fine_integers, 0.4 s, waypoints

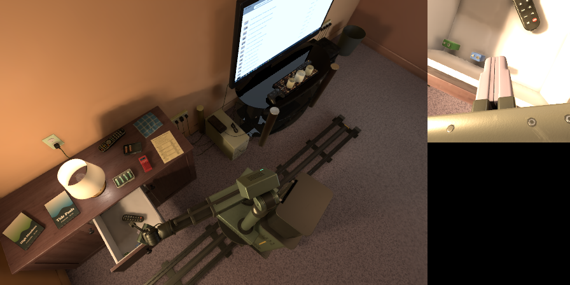R 390 562 720, 57 21 -79, 34 -94 0, 0. Base. Camera -23 435 2093, 30 -37 -88, -77 -63 1
39008,56247,72048,-28294,-4909,-9577,0,0,0,0

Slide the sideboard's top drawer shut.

30745,57919,72139,-28956,-2865,-9888,71,-13,-38,-1
